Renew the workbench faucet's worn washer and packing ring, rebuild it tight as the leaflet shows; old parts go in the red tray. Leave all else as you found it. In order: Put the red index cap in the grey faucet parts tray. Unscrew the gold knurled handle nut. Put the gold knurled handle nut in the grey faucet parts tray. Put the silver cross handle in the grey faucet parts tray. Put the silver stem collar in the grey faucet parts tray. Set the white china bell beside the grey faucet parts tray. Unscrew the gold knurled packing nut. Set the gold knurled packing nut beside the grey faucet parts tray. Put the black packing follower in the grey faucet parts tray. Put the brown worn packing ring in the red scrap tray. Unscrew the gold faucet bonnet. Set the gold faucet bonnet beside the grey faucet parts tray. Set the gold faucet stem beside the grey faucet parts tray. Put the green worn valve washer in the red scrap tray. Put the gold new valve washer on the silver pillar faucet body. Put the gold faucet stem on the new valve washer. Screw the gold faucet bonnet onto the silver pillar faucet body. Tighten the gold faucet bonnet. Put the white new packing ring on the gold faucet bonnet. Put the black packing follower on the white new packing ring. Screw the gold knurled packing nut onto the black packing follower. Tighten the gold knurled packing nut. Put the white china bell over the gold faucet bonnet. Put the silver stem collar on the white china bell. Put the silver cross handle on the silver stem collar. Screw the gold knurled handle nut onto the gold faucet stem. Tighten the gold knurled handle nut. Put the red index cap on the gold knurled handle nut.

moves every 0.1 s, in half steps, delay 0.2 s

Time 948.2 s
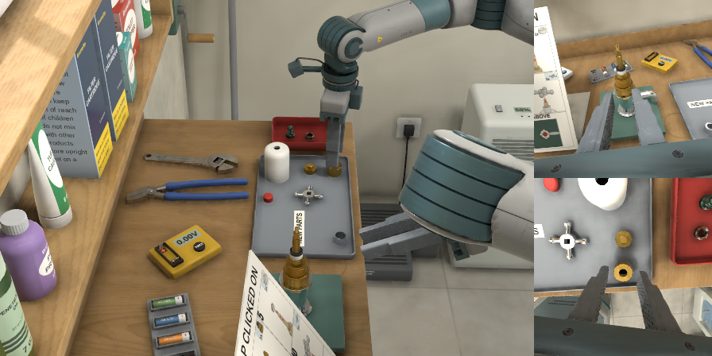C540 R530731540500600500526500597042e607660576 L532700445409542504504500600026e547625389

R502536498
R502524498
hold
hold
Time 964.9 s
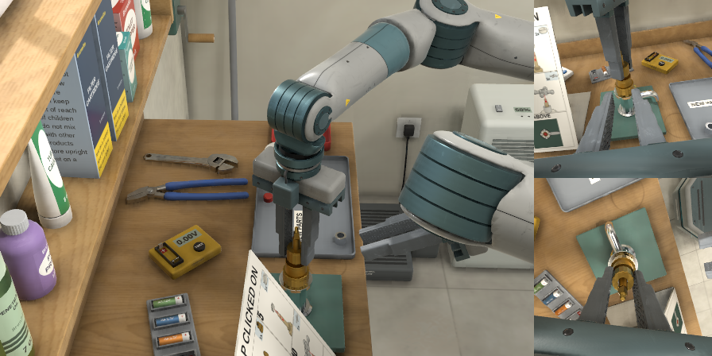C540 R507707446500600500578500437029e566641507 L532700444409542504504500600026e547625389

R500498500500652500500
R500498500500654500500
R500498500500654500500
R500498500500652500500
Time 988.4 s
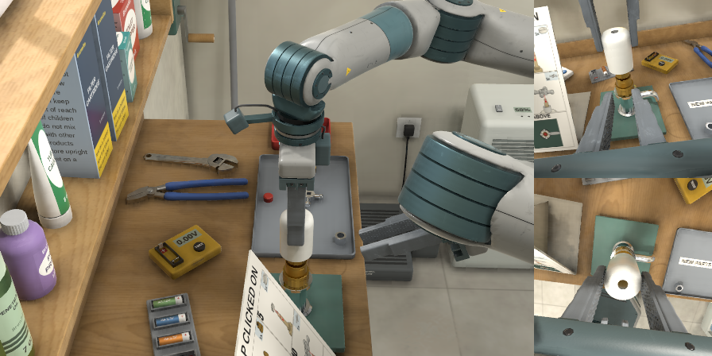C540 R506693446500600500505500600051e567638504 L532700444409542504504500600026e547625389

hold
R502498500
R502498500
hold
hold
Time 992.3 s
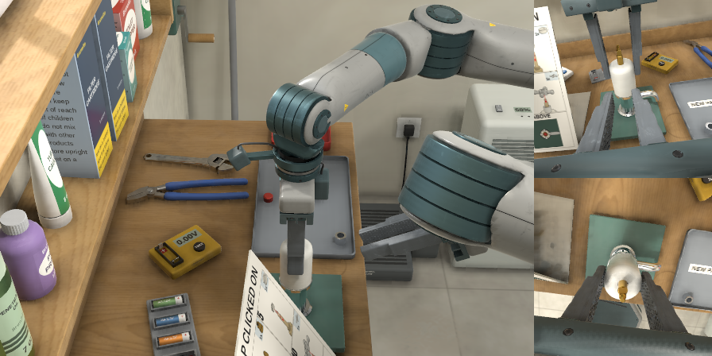C540 R506708446500600500505500600051e566646507 L532700444409542504504500600026e547625389

hold
hold
R504484500
R504460500
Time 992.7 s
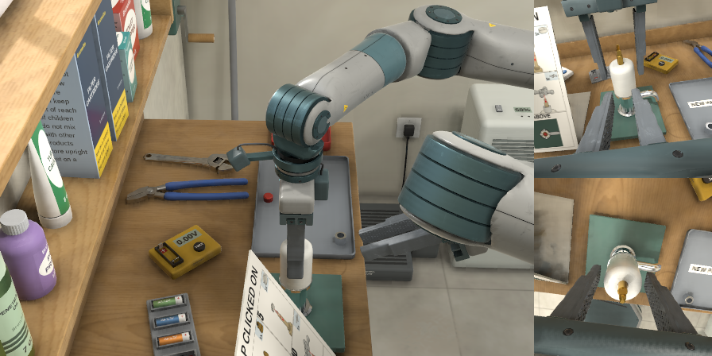C540 R506708446500600500505500600065e565646507 L532700444409542504504500600026e547625389

R502430500
R502404500
R506396504
R511406513
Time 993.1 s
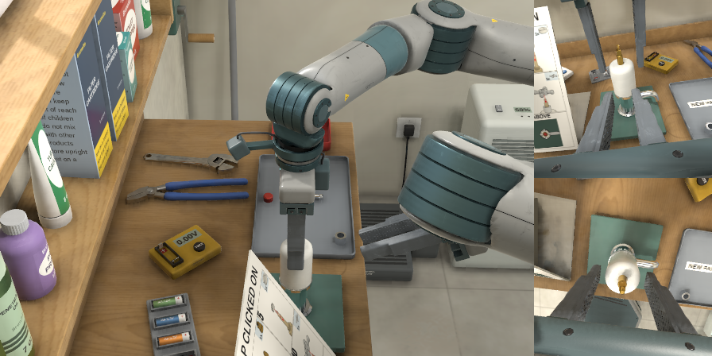C540 R506702446500600500505500600065e566643507 L532700444409542504504500600026e547625389

R523430538
R539456569
R552482599
R563508615e536506629
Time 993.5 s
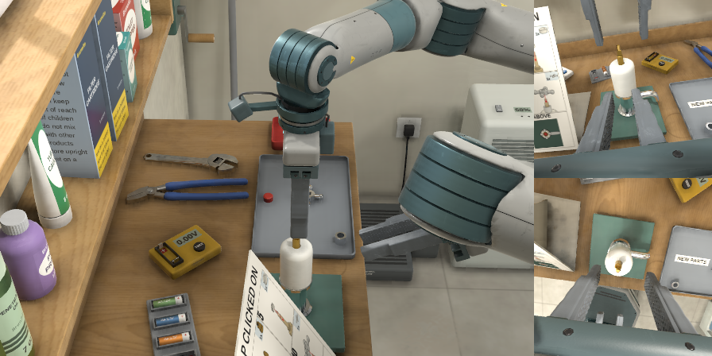C540 R508688449500600500505500600065e568636507 L532700444409542504504500600026e547625389

R565534620500500498493e541522634
R565556616e544534628
R562578607500500498493
R554594597
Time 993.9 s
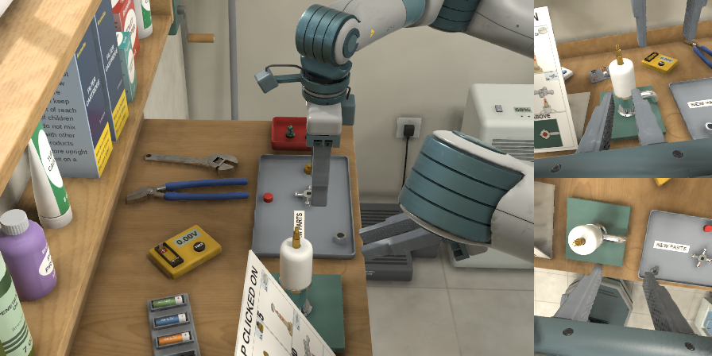C540 R517690467499600500505500600058e573635526 L532700445409542504504500600026e547625389

R547608584500500498493
R541620569
R532628553500500498493
R523630536
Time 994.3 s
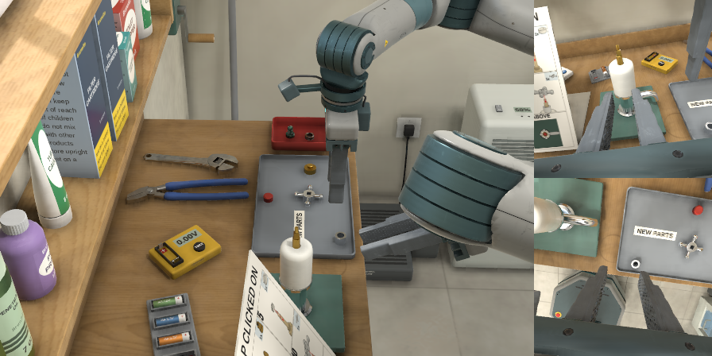C540 R525705482499600500505500600046e580643545 L532700445409542504504500600026e547625389

R518618524500500500494
R511596513e505552512
R508566505
R504538500
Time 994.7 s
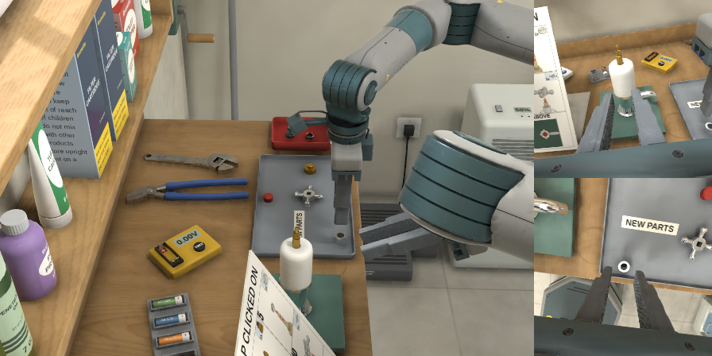C540 R529725488500600500505500600033e584655553 L532700445409542504504500600026e547625389

hold
hold
hold
hold
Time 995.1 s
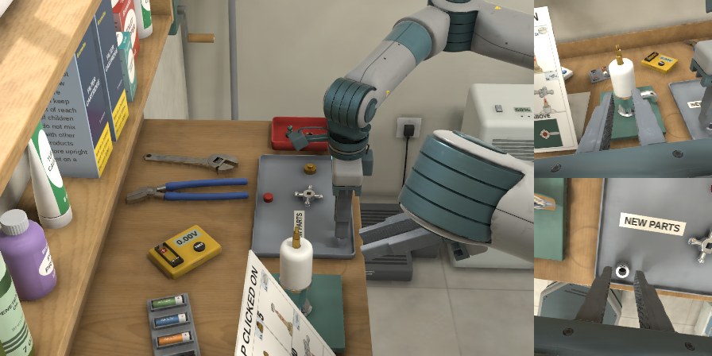C540 R529732489500600500505500600033e584659554 L532700445409542504504500600026e547625389

hold
hold
hold
R500496498
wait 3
R502512498
R502526498
R502538498
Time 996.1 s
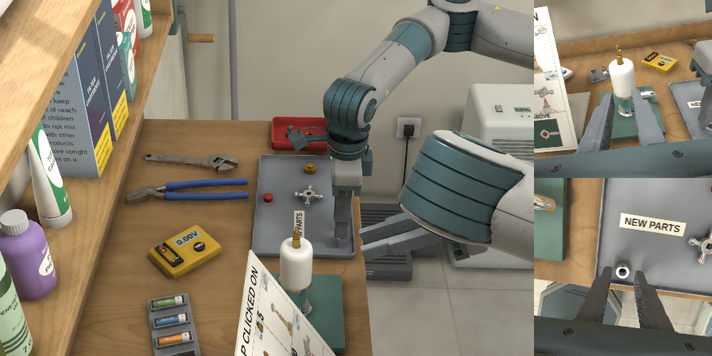C540 R529732489500600500505500600033e584659553 L532700445409542504504500600026e547625389

R500540498
R502532498
R502520498
hold
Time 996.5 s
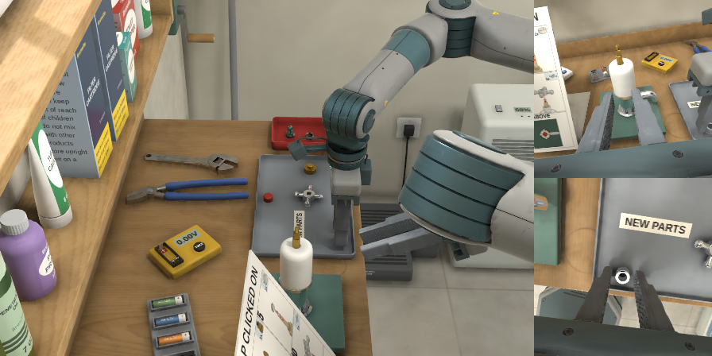C540 R529737489500600500505500600033e584662553 L532700445409542504504500600026e547625389

R500502498
hold
R502500498500500500467
R502498498
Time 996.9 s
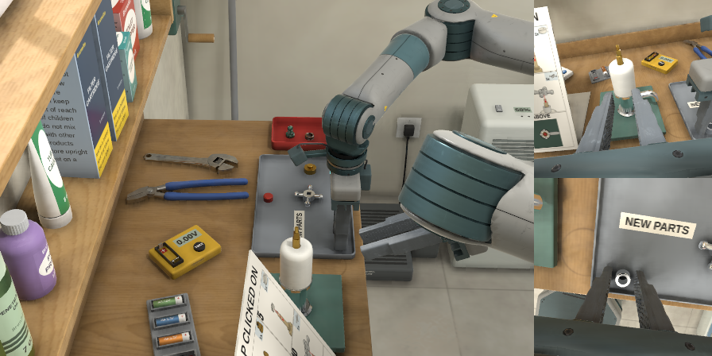C540 R529739489500600500505500600033e584664553 L532700445409542504504500600026e547625389

hold
hold
hold
hold
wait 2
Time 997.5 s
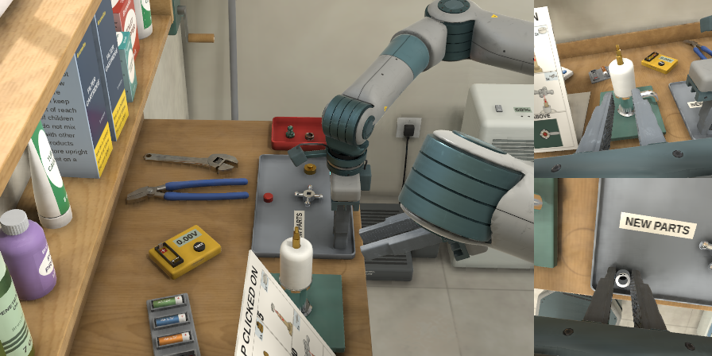C540 R529739489500600500505500600020e584664553 L532700445409542504504500600026e547625389

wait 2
R502470498
R500440498
R499400492
R495376486
R488360471
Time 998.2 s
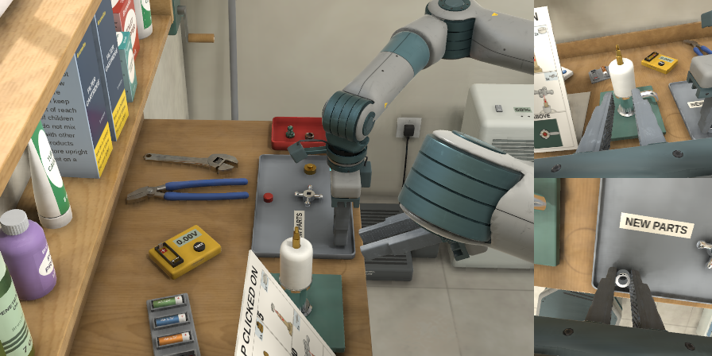C540 R529736489500600500505500600020e584662553 L532700445409542504504500600026e547625389

R483356459e478418454
R475358442
R468366429
R459378412
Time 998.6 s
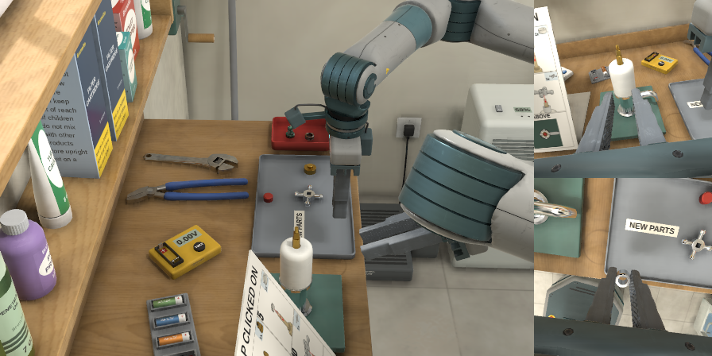C540 R527716485500600499505501600020e582651550 L532700445409542504504500600026e547625389

R452392400
R445410387
R442426379
R440450375
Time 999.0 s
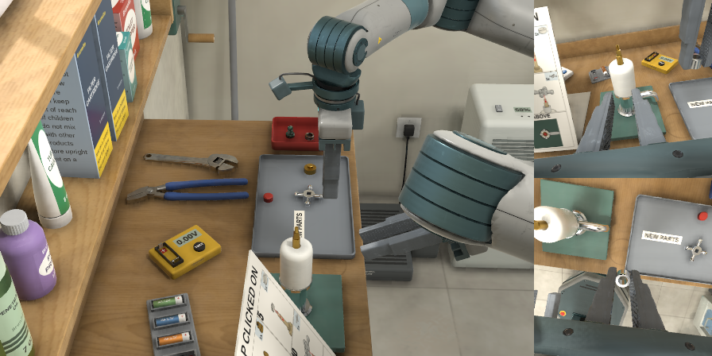C540 R520696473501600500505500600020e576640536 L532700445409542504504500600026e547625389

R443474381
R455502406
R469522437
R485522467
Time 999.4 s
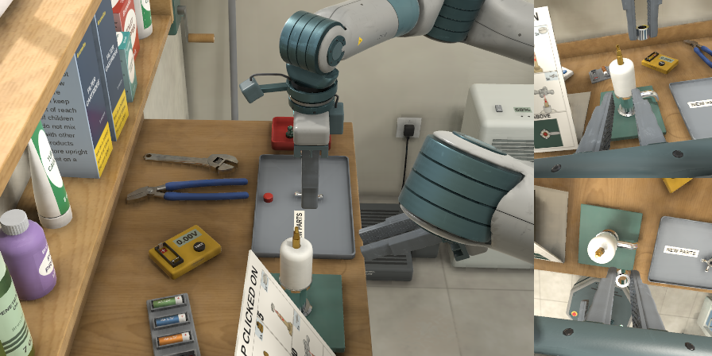C540 R511687454501600500505500600020e569634513 L532700444409542504504500600026e547625389

hold
R500504496
hold
hold
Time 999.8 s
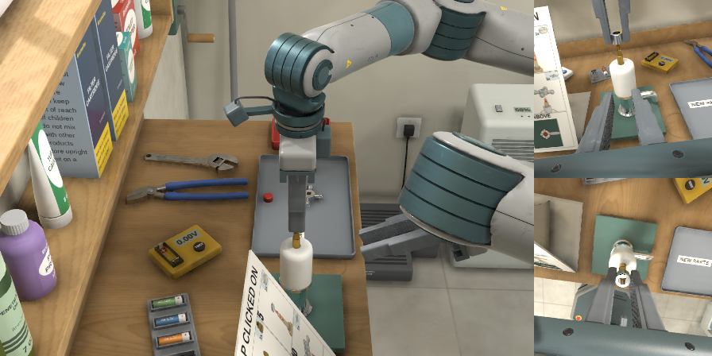C540 R506690446500600500505500600020e567636504 L532700444409542504504500600026e547625389

hold
R502498500
hold
R502500500
R502502500
R502506500
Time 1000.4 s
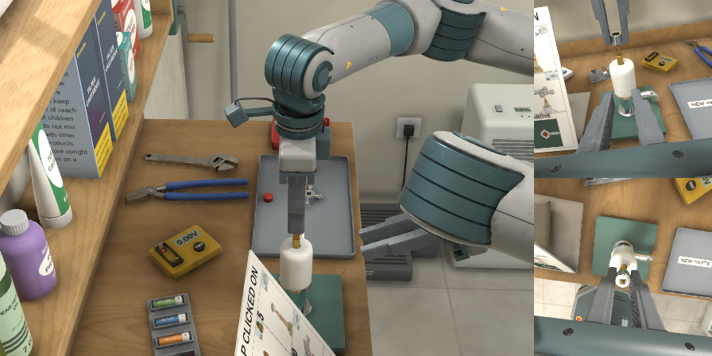C540 R506690446500600500505500600020e567636504 L532700444409542504504500600026e547625389

R504508500
R504510500
R504512500
R502512500
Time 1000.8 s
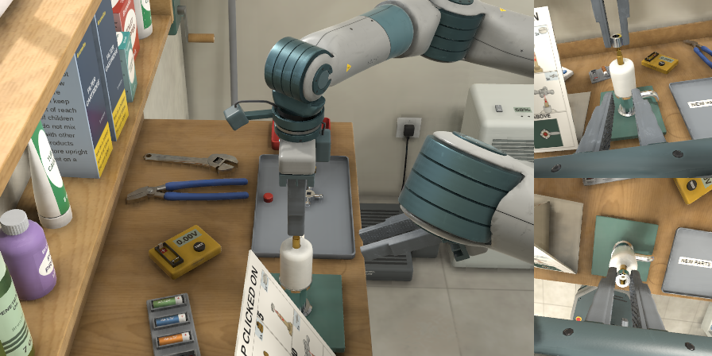C540 R506691446500600500505500600020e567637504 L532700444409542504504500600026e547625389

R502512500
R502512500
R502514500
R502514500
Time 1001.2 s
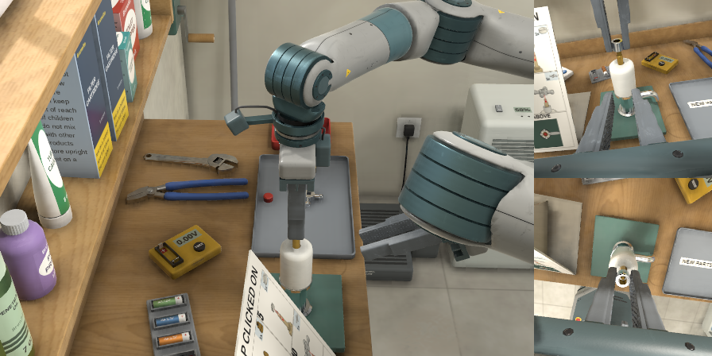C540 R506693446500600500505500600020e567638505 L532700444409542504504500600026e547625389

R502514500
R504512500
R504512500
R504512500
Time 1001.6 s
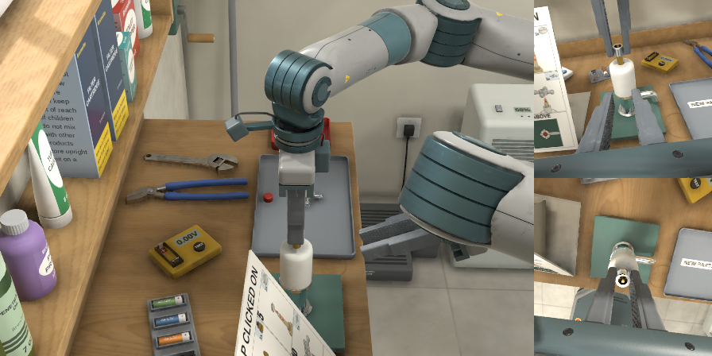C540 R506696446500600500505500600020e566639505 L532700444409542504504500600026e547625389

R502512500
R502512500
R502512500
R504512500
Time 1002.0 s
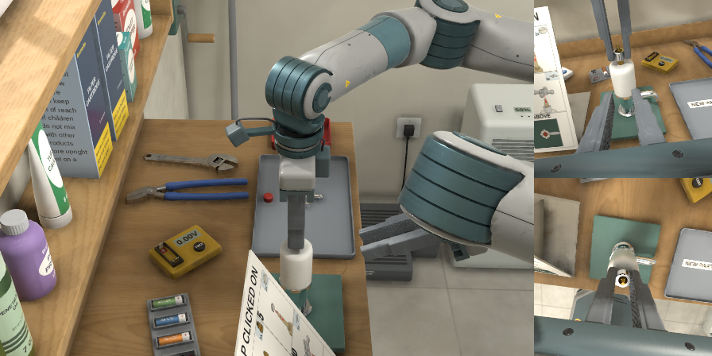C540 R506698446500600500505500600020e566641506 L532700444409542504504500600026e547625389

R504512500
hold
R502504498
hold
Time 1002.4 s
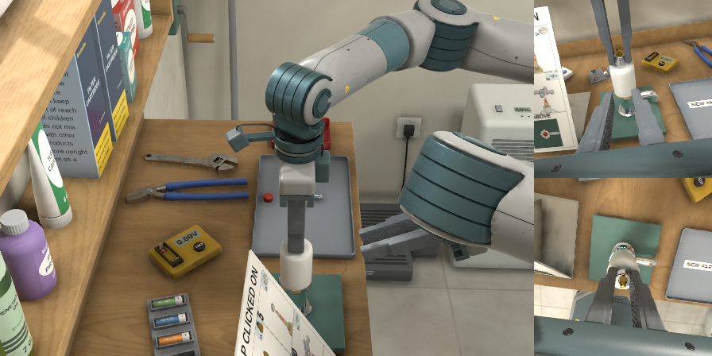C540 R506700446500600500505500600020e566642506 L532700444409542504504500600026e547625389

hold
hold
R502500500500500500513
hold
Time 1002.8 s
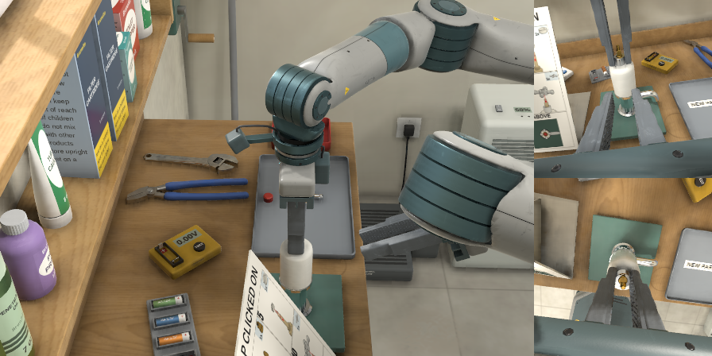C540 R506701446500600500505500600020e566642506 L532700444409542504504500600026e547625389

hold
hold
R504492500
R504472500
R502446500
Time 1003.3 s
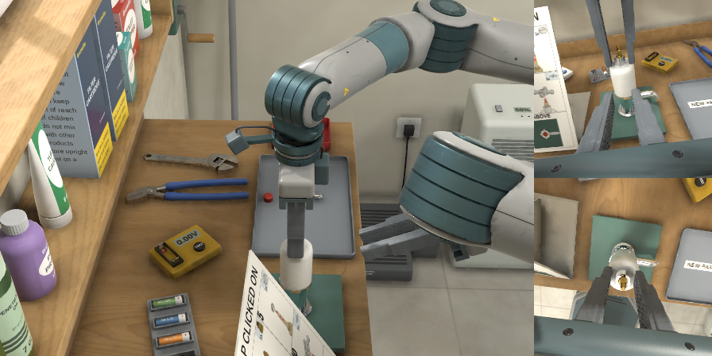C540 R506701446500600500505500600033e566642506 L532700444409542504504500600026e547625389

R504422504
R505410512
R507420537
R511442563500502500500
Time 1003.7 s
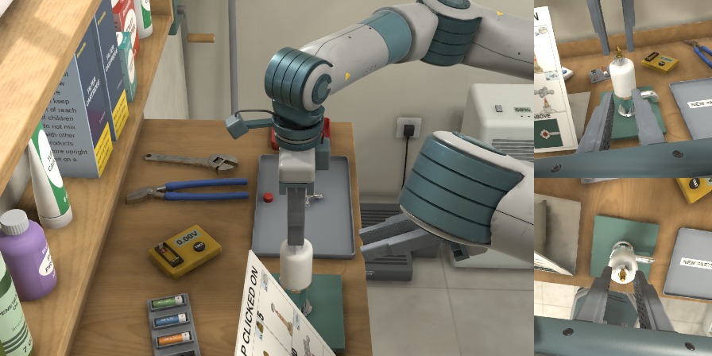C540 R506693446500600500505500600033e567639505 L532700444409542504504500600026e547625389

R514476595500504500500
R516506620500506500537e524504602
R518532632500506500500
R519548634500508500500
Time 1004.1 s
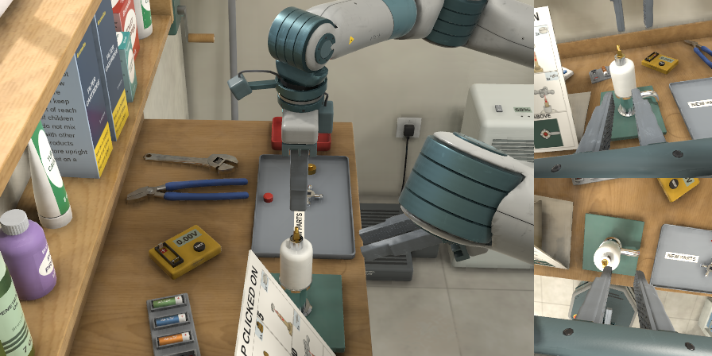C540 R508684456500600500506500600033e569634511 L532700444409542504504500600026e547625389

R520560630500508500500
R520568626
R520574624500506498500
R518580622500508498500
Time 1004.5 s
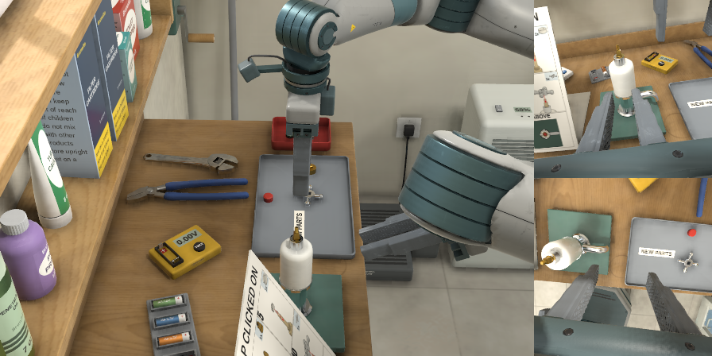C540 R510692477499600500510500599070e574637530 L532700445409542504504500600026e547625389

R517584618
R517588614500508500500
R515590612502508500500
R518596606502508500500
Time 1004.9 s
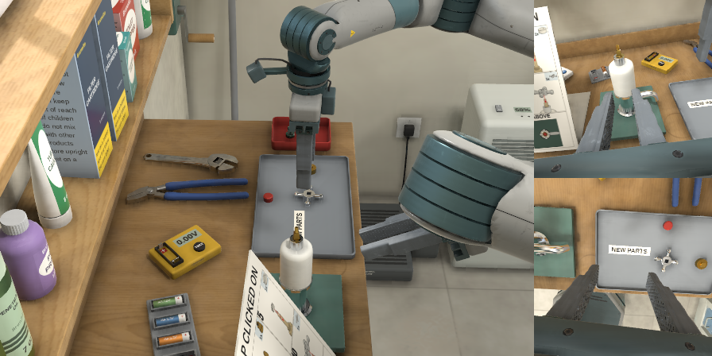C540 R512705497500600499514500599070e580645545 L532700445409542504504500600026e547625389

R514600597
R513600583500504500500e533550545
R511588561
R507572539
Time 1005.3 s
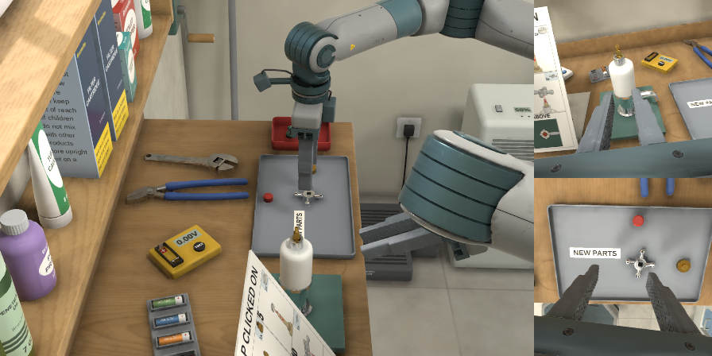C540 R515721514500600500517500598070e587654557 L532700445409542504504500600026e547625389

R505546518
hold
hold
hold
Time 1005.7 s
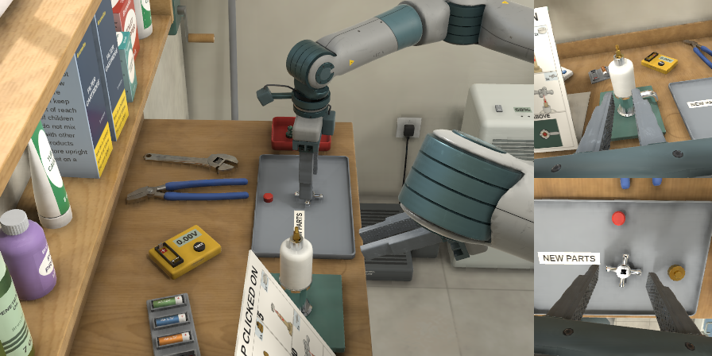C540 R515732520500600500518500598070e590660561 L532700445409542504504500600026e547625389

hold
R502510498
R502522498
R502532498
R502534498
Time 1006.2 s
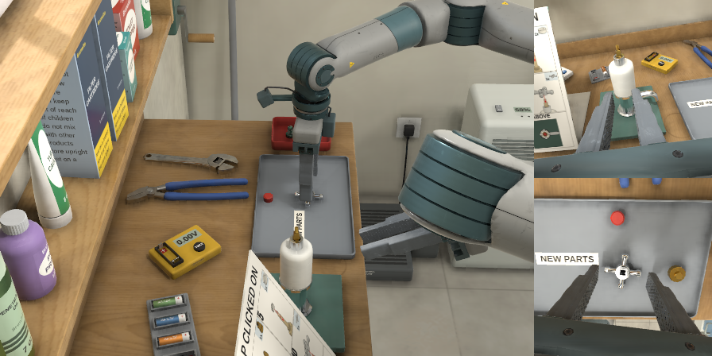C540 R516733521500600500518500598070e590661561 L532700445409542504504500600026e547625389

R502528498
R502518498
hold
hold
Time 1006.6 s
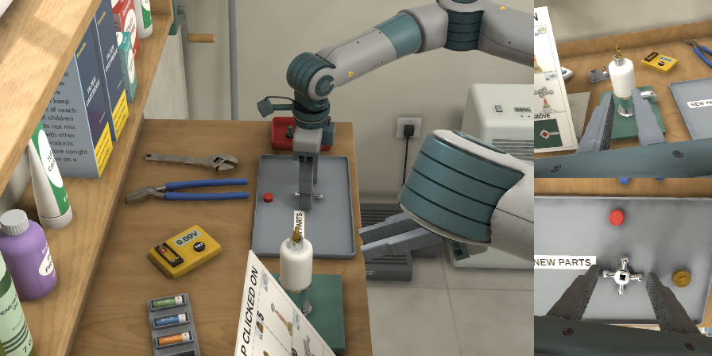C540 R516739521500600500518500598070e590663561 L532700445409542504504500600026e547625389

hold
R502498498500500500460
R502498498500500500460
R502498498500500500460
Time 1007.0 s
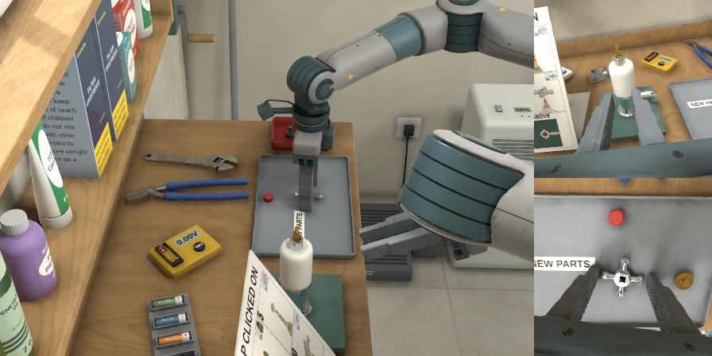C540 R516740521500600500518500598070e590664561 L532700445409542504504500600026e547625389

R502498498500500500490
R502498498502500500490
R502498498502500500490
hold
R502498498500500500500
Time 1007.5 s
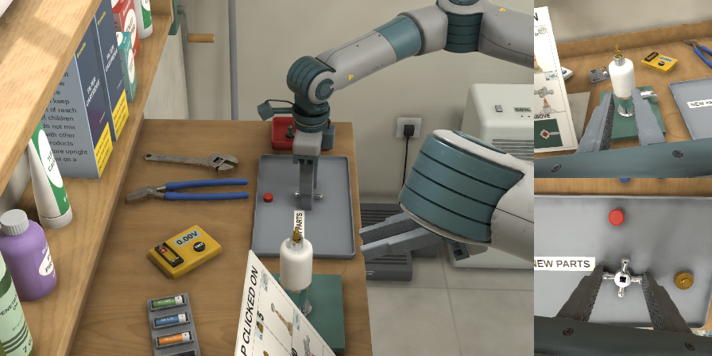C540 R516740521500600500518500598057e590664561 L532700445409542504504500600026e547625389

hold
hold
hold
hold
R502472498
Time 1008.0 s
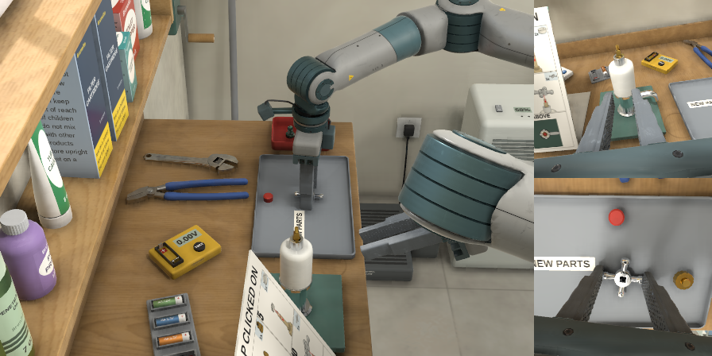C540 R516740521500600500518500598057e590664561 L532700445409542504504500600026e547625389

R500442496
R499404488500498500500
R500378476500496500500
R497366458500494500500
R495364439500492500500
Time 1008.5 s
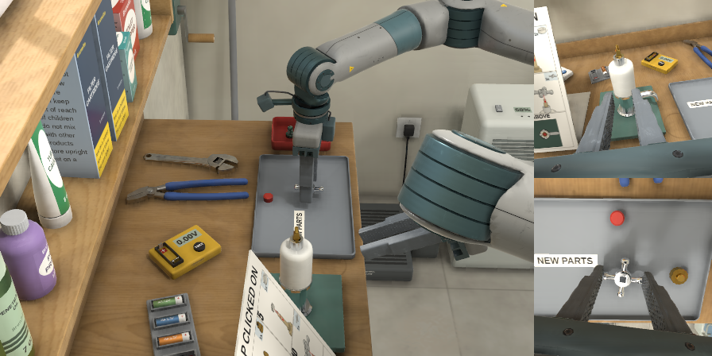C540 R515733520500600500518500598057e590661561 L532700445409542504504500600026e547625389

R492372421502490500500
R491380407502488500500
R491392391500488500500
R490404381500488500500e453444414
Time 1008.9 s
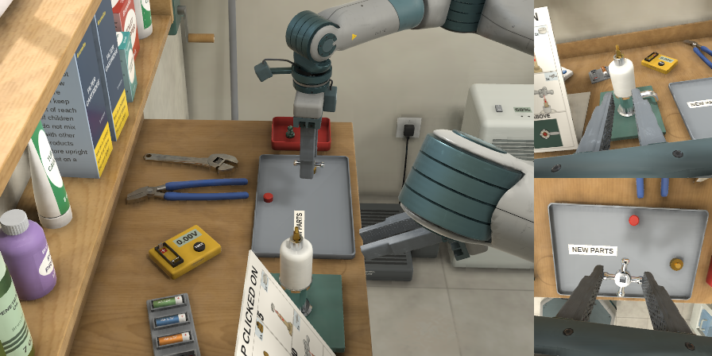C540 R514712513500600500514500599057e587651557 L532700445409542504504500600026e547625389

R486418370500490500500e452448404
R487428365500490500500
R485440358500488500500
R485448356500488500500
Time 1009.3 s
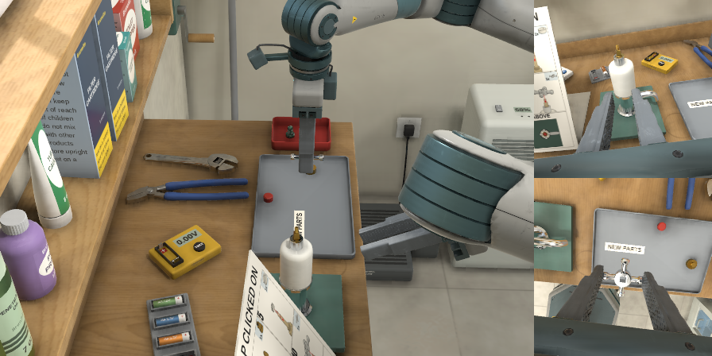C540 R512697495500600500508500600057e580641544 L532700445409542504504500600026e547625389

R486460352500488500500
R486470352500490502500
R486484354500490502500
R487498365500492502500
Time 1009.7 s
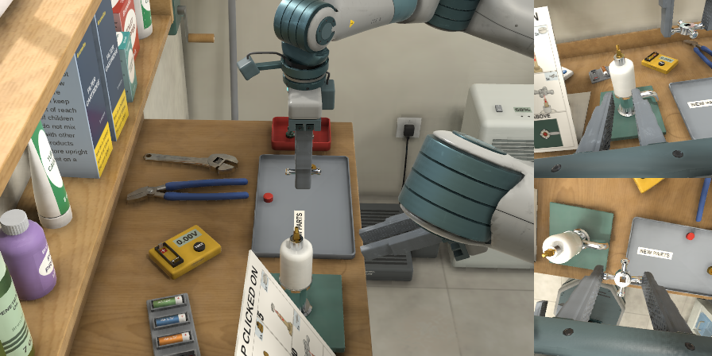C540 R510688472501600500501500600057e573636527 L532700445409542504504500600026e547625389

R490514395
R494524427
R497520460
hold
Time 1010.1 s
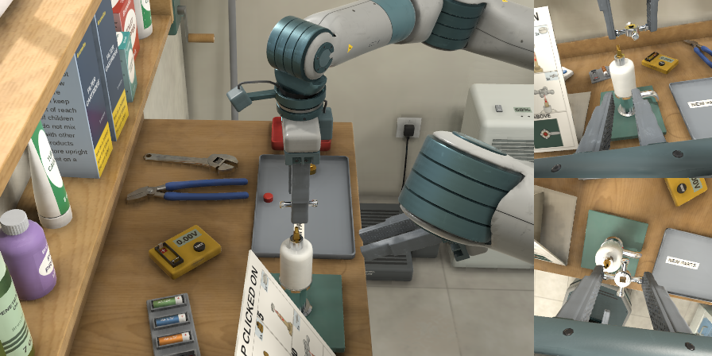C540 R507687451500600501497500600057e568635508 L532700444409542504504500600026e547625389

R502502494
hold
hold
hold
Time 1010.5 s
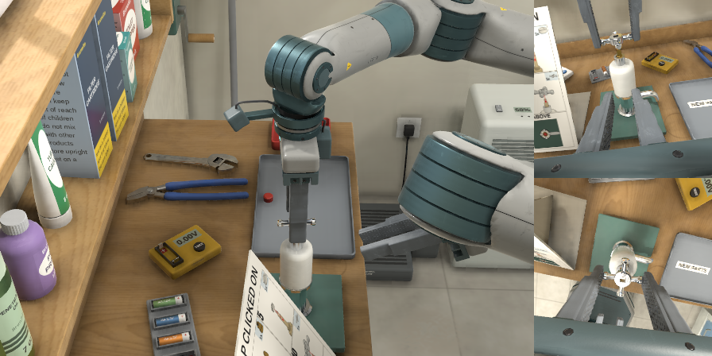C540 R506690446500600500497500600057e567636504 L532700444409542504504500600026e547625389

hold
hold
R504498502
hold
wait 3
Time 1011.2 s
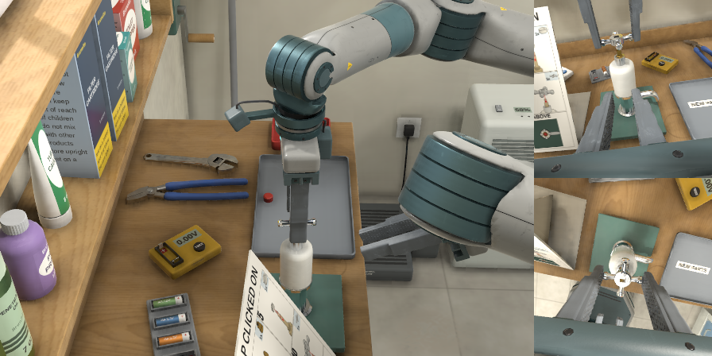C540 R506690446500600500497500600057e567636504 L532700444409542504504500600026e547625389

hold
R502500500
R502502500
R504508500
R504510500
R504512500
R502512500
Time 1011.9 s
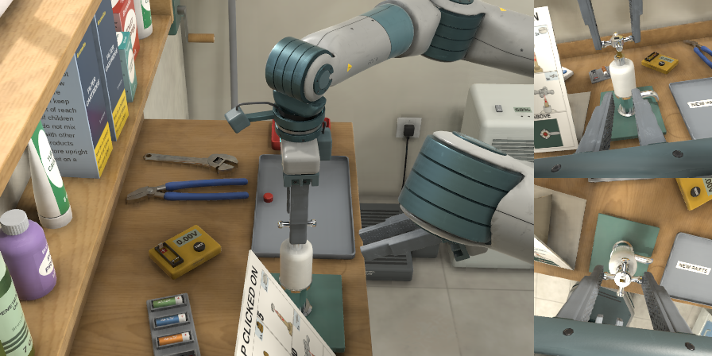C540 R506691446500600500497500600057e567637505 L532700444409542504504500600026e547625389

R502512500
R502512500
R502514500
R504514500
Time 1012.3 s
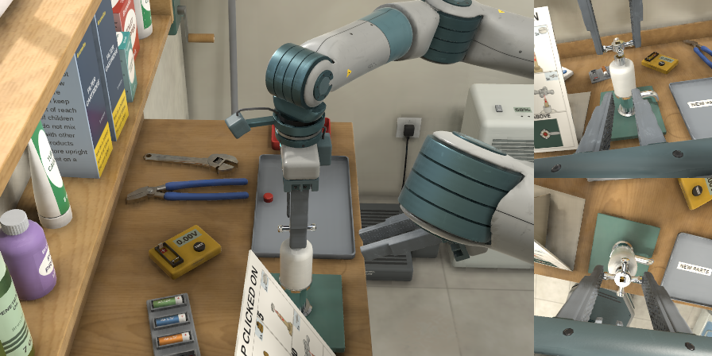C540 R506693446500600500497500600057e567638505 L532700444409542504504500600026e547625389

R504514500
hold
R502504500
hold
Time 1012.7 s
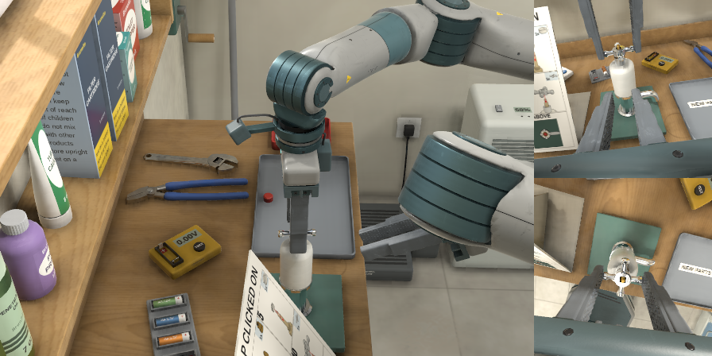C540 R506696446500600500496500600057e566639506 L532700444409542504504500600026e547625389

hold
hold
R502500500500500500513
hold
hold
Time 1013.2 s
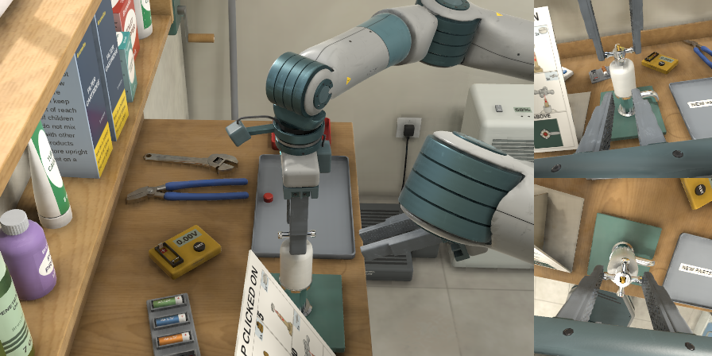C540 R506696446500600500497500600058e566640506 L532700444409542504504500600026e547625389

hold
R504494500
R504474500
R504450502
R505434512
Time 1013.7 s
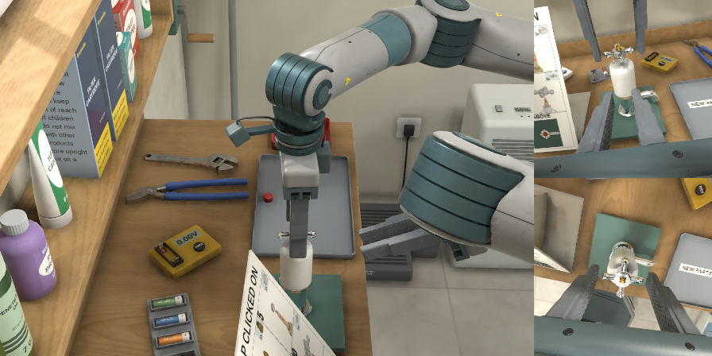C540 R506696446500600500496500600070e566640506 L532700444409542504504500600026e547625389

R506432529
R509450561500502500500
R513474591500504500500
R517502618500508500500
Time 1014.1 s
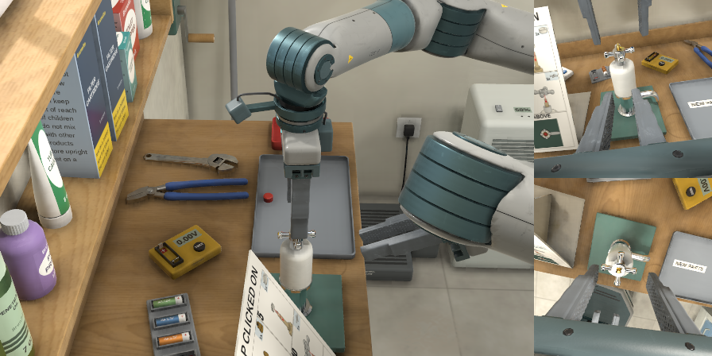C540 R507687449500600500496500600070e567635506 L532700444409542504504500600026e547625389

R518522630500510500466e527514611
R519538634500512498500
R519548634500512498500
R518556632500512498500
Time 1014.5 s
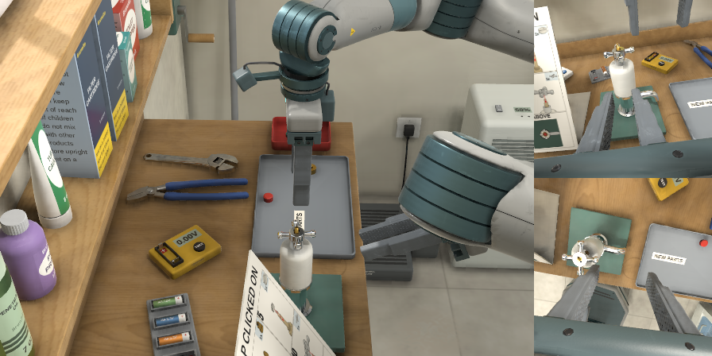C540 R509687467499600500501500600053e571635520 L532700445409542504504500600026e547625389

R518560630500512500500
R518562628500512500500
R518566628500512500500
R518566626500512500500
